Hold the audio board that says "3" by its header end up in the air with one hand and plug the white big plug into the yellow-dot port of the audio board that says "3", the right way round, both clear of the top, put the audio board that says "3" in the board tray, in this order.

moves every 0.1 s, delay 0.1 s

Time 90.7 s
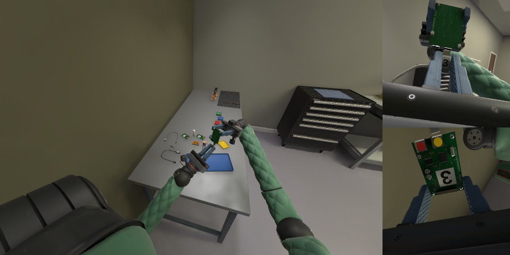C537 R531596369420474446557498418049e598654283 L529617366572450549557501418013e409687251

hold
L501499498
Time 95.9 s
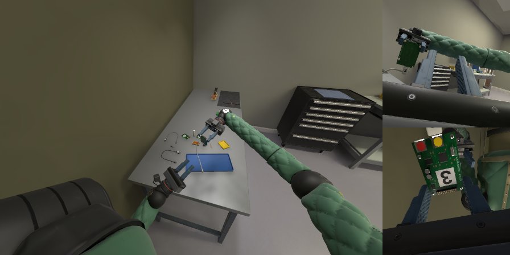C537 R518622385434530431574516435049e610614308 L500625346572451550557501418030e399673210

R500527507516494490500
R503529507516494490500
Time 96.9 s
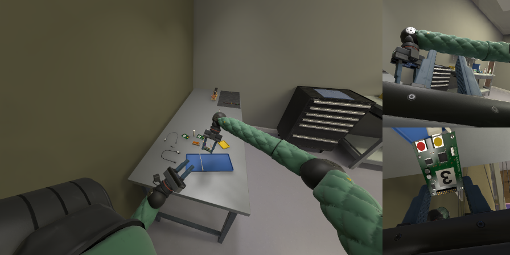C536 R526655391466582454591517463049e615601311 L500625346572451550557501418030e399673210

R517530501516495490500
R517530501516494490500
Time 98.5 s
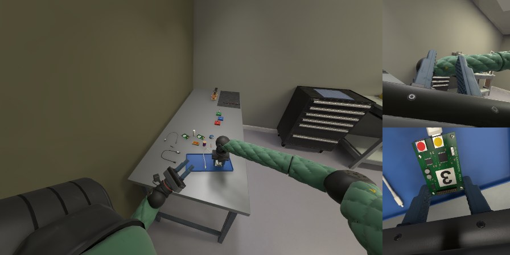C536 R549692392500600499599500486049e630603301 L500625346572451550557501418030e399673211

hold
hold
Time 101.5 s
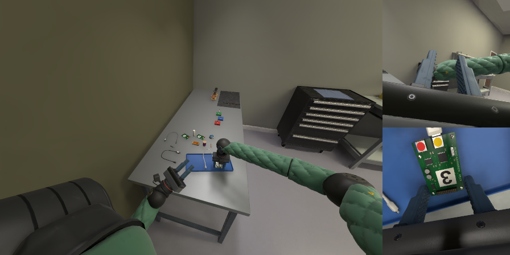C536 R551696392499600499599501486062e630606300 L500625346572451550557501418030e399673211

R500475499
R500466499
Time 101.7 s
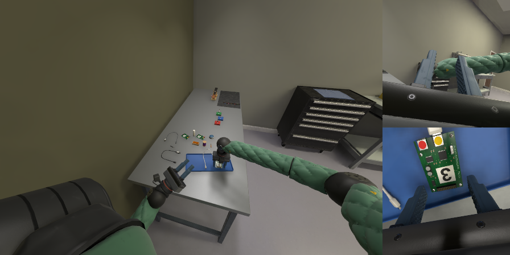C536 R550693392499600499599501486062e630605300 L500625346572451550557501418030e399673211

R501455499
R501448499
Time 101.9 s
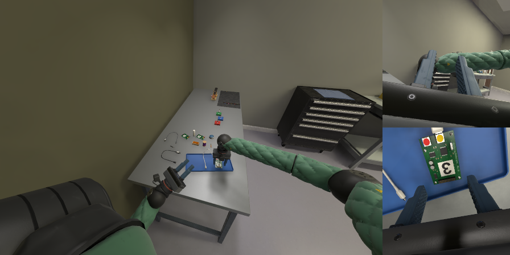C536 R550686392499600500599501486062e632601300 L500625346572451550557501418030e399673211

R501446499
R500448499
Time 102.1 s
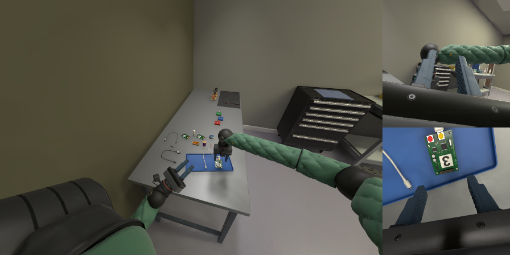C536 R551675392499600500599501486062e634596301 L500625346572451550557501418030e399673211

R500460498
R500471499
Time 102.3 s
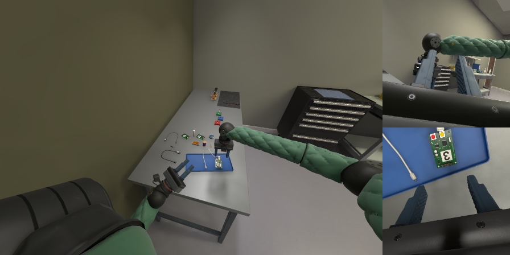C536 R551664392499600500599501486062e636591301 L500625346572451550557501418030e399673211

R501483499
hold
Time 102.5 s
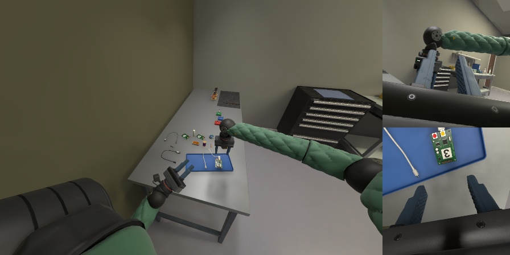C536 R551659392499600500599501486062e637588301 L500625346572451550557501418030e399673211

hold
hold
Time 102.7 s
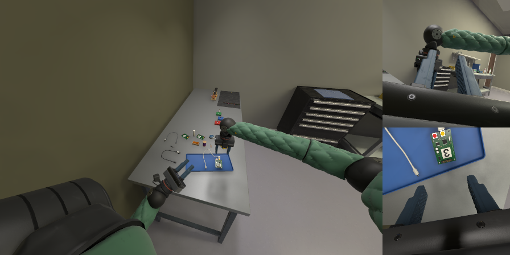C536 R551659392499600499599501486062e637587301 L500625346572451550557501418030e399673211

hold
hold
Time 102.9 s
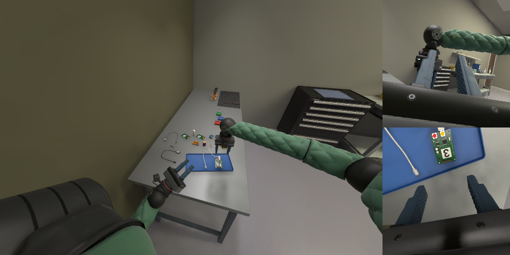C536 R551659392499600499599501486062e637587301 L500625346572451550557501418030e399673211

hold
hold
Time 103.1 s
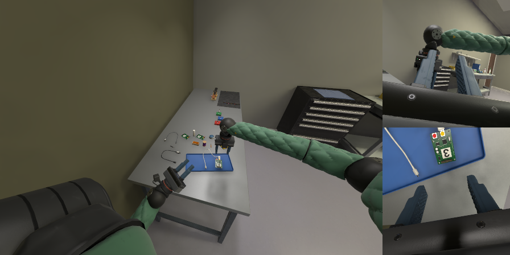C536 R551659392499600499599501486062e637587301 L500625346572451550557501418030e399673211

hold
hold
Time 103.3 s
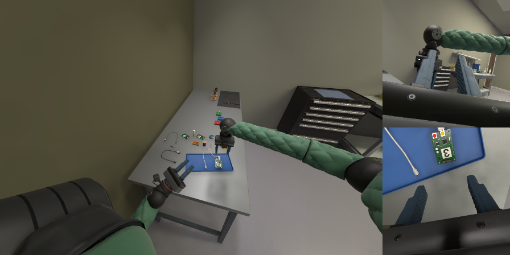C536 R551659392499600499599501486062e637587301 L500625346572451550557501418030e399673211

done
